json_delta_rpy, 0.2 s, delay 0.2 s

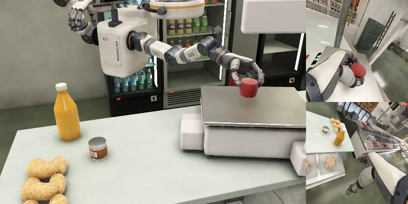R 320 56 350, 0 0 -100, 100 0 0, 96, tips 15 -12 123, 21 106 124, 4 106 125, -13 107 122, -28 104 102. L 368 830 230, 70 50 -50, 57 -82 -2, 50, tips 15 -14 124, 21 -78 125, 4 -81 125, -12 -80 121, -27 -87 109. Camera 1287 1037 603, -75 -49 -44, -53 85 -4

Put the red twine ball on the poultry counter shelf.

{"left": {"position": {"x": 32.3, "y": -30.0, "z": 4.0}, "rotation": {"roll": 0.1, "pitch": 0.0, "yaw": -3.7}, "grip": 0.37}}
